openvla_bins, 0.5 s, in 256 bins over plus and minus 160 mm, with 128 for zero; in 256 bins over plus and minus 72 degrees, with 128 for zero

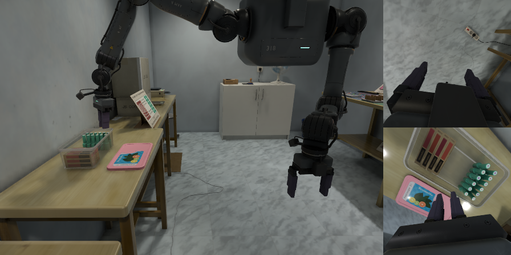R -386 -11 955, -7 95 29, -71 -25 66, 20. L 363 200 677, 2 96 29, -100 3 -4, 94. Base. Camera 408, -1 -96 -29

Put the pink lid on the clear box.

231 153 132 134 75 124 54 128 128 128 128 128 128 255 128 128 128
